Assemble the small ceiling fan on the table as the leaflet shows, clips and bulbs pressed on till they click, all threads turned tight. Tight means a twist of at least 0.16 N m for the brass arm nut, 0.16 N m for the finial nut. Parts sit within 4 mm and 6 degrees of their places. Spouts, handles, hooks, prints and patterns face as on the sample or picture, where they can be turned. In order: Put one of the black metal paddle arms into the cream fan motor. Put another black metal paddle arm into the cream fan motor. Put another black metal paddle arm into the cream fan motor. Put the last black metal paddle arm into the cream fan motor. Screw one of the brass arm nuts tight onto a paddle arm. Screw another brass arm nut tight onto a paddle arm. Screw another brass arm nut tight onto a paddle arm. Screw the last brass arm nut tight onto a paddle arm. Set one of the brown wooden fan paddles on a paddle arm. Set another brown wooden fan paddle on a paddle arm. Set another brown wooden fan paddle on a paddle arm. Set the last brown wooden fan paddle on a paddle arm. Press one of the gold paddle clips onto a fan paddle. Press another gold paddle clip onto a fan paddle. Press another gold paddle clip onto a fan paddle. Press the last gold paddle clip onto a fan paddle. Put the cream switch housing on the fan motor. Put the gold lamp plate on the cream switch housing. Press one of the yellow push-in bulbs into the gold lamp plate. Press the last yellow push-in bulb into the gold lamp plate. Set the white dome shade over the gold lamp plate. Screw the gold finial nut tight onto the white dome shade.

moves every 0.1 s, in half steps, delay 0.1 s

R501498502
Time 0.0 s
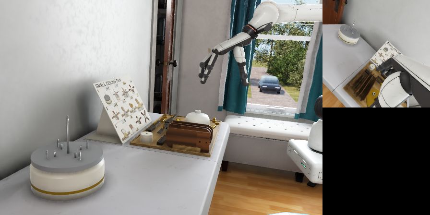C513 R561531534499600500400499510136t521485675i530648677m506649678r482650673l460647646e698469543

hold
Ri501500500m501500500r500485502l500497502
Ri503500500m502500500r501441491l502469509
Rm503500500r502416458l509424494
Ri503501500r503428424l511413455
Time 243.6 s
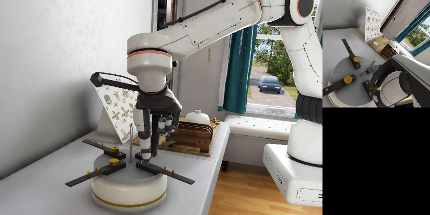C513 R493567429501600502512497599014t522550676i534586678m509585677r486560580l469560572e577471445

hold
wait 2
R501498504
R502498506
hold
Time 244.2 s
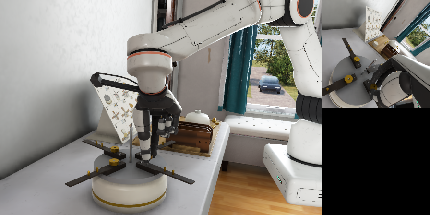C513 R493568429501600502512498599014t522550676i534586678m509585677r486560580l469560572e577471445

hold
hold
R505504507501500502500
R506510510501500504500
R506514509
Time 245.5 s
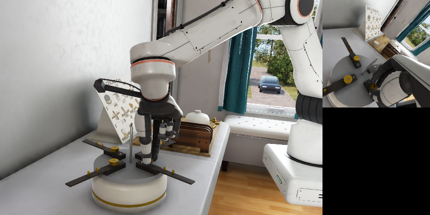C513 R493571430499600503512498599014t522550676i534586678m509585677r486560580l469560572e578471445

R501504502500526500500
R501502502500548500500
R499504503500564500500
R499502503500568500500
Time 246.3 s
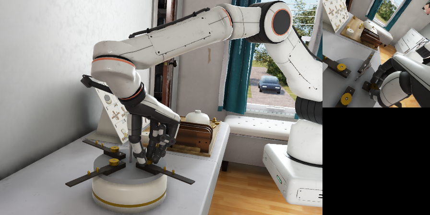C513 R493572430501600503565497576014t522550676i534586678m508585677r486560580l469560572e565483444

hold
R501500502t501510497i499494498m500496499
R501498502t500503499i500498499m500499499
Rt500499500i500501500m500501500
R501498502500494500500t500499500i500501500m500501500
R504496505502466499500t500498500i500502500m500502500
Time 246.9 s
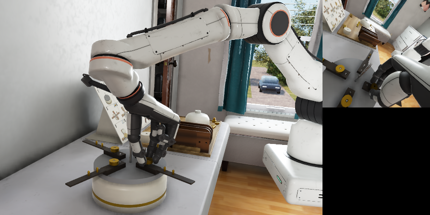C513 R493572430500600503567498574016t522549676i534587678m508586677r486560580l469560572e564483444

R506492509502436499500t500498500i500502500m500502500
R506488510502422499500t500497500i500504500m500503500
R504488511504426499500
R492492518504452499500m500501500
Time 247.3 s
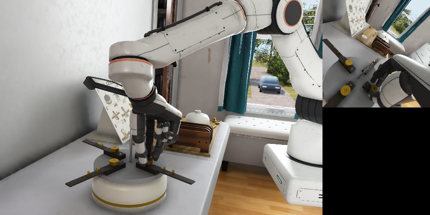C513 R493571432500600504533496594024t522543676i534589678m508588677r486560580l469560572e572475444

R477494528t499503499
R479498540t500505498
R499500548t500508498
R525500542t500507498
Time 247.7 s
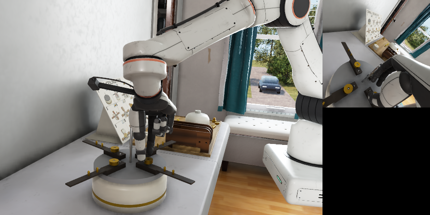C513 R489570437500600505512495599028t522541676i534591678m508590677r486560580l469560572e576471447

R542498524t499505499r501500500l499500500
R546496501t499499500m500501500r501498503l499499502
R539498480t499496502r501497509l501497507
R520500464t499495502m501502501r499499507l501498505
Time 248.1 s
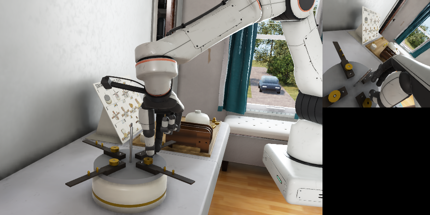C513 R496570442500600505512495599022t522547675i534591678m508590677r487560580l468560573e581467450

R501498459t500496501r499499504l502498507
R480498465t501495501r499500503l500500504
R464500480t502494501l501500502
R458500504r500500503l501500502
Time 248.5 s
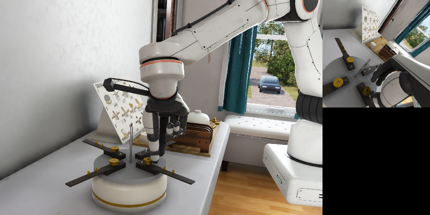C513 R497570434500600506512494599027t520543676i534591678m509591678r486558588l469557581e580469446

R462500524t503498501r500500503
R479500540t503501500
R499500548t502504500l500499501
R522498541t500506499
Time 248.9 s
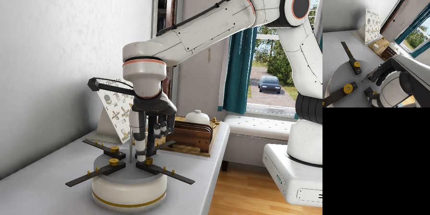C513 R490570437501600506512494599034t523536677i534591678m509591678r486558591l470557583e575472446

R540500525t498506499
R548500502t495503499
R542500481t495500500
R522498463t496498500
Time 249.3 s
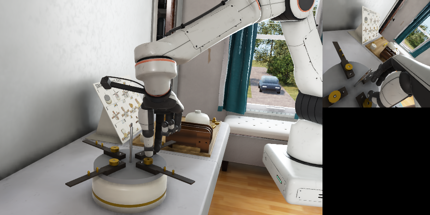C513 R496570442500600505512495599025t524545676i534591678m509591678r486558592l469556583e581467450

R501500459t497496501r500500501
R480500465t500497501l501500501
R464500480t501497501
R458498504t503497501
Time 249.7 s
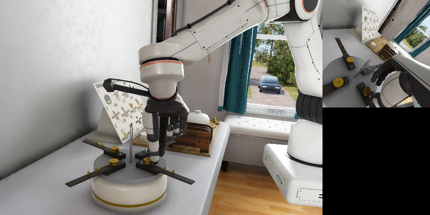C513 R497570434500600506512494599027t519543676i534591678m509591678r486557593l470556583e580469446

R462500524t504499500
R478500541
R499500548t503504499
R523498542t501505499
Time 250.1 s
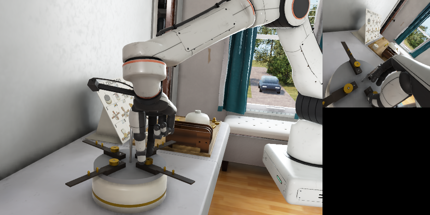C513 R490570437501600506512494599033t522537677i534591678m509591678r486558593l470556584e575472446

R541498527t499505499
R548500502t495503499
R542500481t495501500
R523498465t496499500
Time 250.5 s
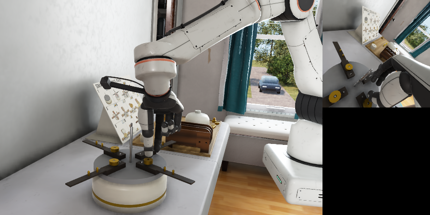C513 R496570442500600505512495599026t524544676i534591678m509591678r486558593l470556584e581467450

R503500458t497495501
R480500467
R464500480t501496501
R458500504t503497501
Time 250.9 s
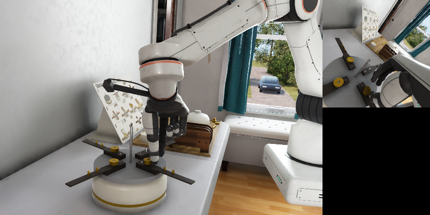C513 R497570434500600506512494599027t519543676i534591678m509591678r486558593l470556584e580469446

R462500524t504498501
R480500542
R500498549t502503500
R523498542t500505500
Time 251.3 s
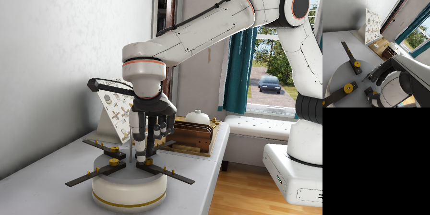C513 R490570437500600506512494599033t523537677i534591678m509591678r486558593l470556584e575472446

R540498525t498505499
R548500502t495503499
R542500481t494500499
R523500465t496497500
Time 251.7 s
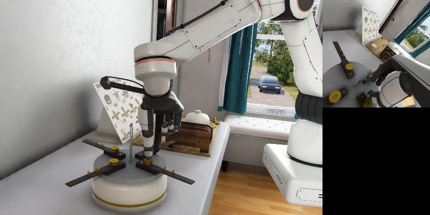C513 R496570442500600505512495599025t524545676i534591678m509591678r486558593l470556584e581467450

R503502458t497494501
R480506461t500496501
R467512470t502496501
R474510484t502498501
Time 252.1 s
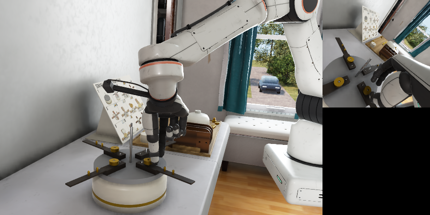C513 R497571433500600506512494599028t519542676i534591678m509591678r486558593l470556584e579469446

Rt502500500
Rr500500501
hold
R501496504
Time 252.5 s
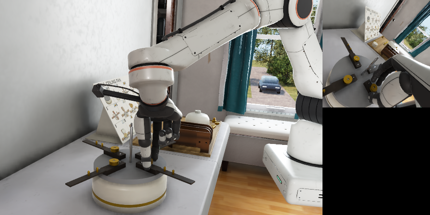C513 R493572431500600506512494599029t521541677i534591678m509591678r486558593l470556584e576472444

R501490508498500501500
R500484515
R487486522
R475494529
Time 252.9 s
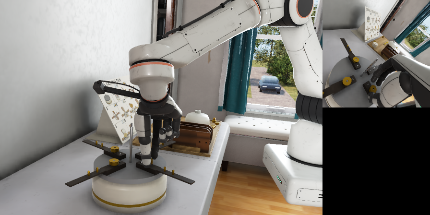C513 R493571432500600505512495599030t521540677i534591678m509591678r486558594l470556584e577471445

R481500538t500503500
R501500545
R525498537t499505499
R542500524
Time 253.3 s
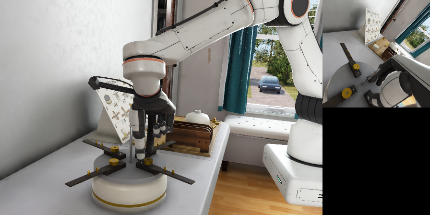C513 R490570440500600505512495599030t523540677i534591678m509591678r486558594l470556584e576470448

R548500501
R539498480t499499500
R520498464t500498501
R504498460t500496501
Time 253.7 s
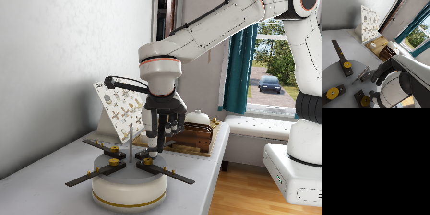C513 R498570440500600505512495599026t521545676i534591678m509591678r486558594l470556584e582466450

R480500467
R464500480
R460500503t501498500
R464500523t503499500
